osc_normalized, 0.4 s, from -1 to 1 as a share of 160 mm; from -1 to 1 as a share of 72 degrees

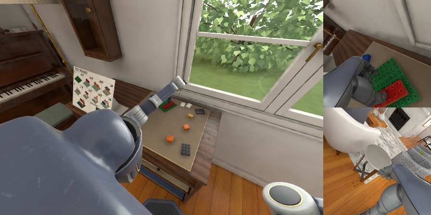R 363 -421 1013, 3 0 -100, -65 -76 -1, 96, tips 15 -12 123, 21 106 124, 4 106 125, -13 107 122, -28 104 102. L 544 526 832, -1 -1 -100, -5 -100 1, 27, tips 15 -18 125, 15 -77 126, 6 -44 74, -10 -40 66, -22 -39 60. Base. Head 48 43. Camera 84 58 1370, 49 55 -68, 75 -67 0

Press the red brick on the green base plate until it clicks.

[0.008, 0.011, 0.001, 0.000, 0.000, 0.000, -1.00, 0.000, 0.000, 0.000, 0.000, 0.000, 0.000, 0.000, 0.000, 0.000, 0.000, 0.000, 0.000, 0.000, 0.000, 0.000, 0.024, 0.019, 0.154, -0.008, -0.018, -0.004, 0.31, -0.001, 0.009, -0.002, 0.000, 0.000, 0.000, 0.000, 0.000, 0.000, 0.000, 0.000, 0.000, 0.000, 0.000, 0.000, 0.000, 0.000, 0.000, 0.000, 0.000]
